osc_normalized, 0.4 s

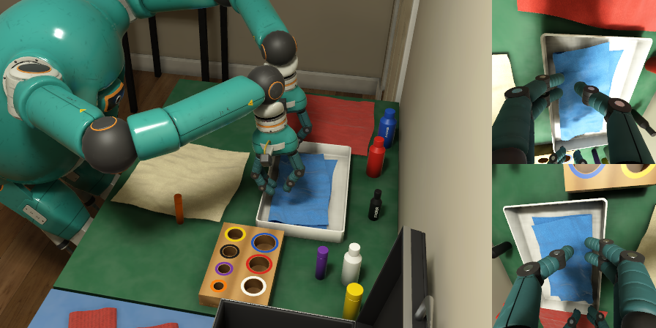R 620 -234 82, 17 -1 -98, -98 0 -17, 14, tips 0 -9 145, 12 22 147, -12 22 146. L 614 -69 75, 16 -1 -99, 99 0 16, 14, tips 0 9 145, 12 -21 147, -12 -23 147. Base. Camera 738 -1136 847, -17 77 -62, 98 21 0

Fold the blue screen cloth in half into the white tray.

[-0.175, -0.001, 0.135, -0.001, 0.068, -0.001, 0.77, 0.000, 0.000, 0.000, 0.000, 0.000, 0.000, 0.000, 0.000, 0.000, -0.165, 0.002, 0.135, 0.013, 0.069, 0.000, 0.78, 0.000, 0.000, 0.000, 0.000, 0.000, 0.000, 0.000, 0.000, 0.000, 0.000, 0.000, 0.000]
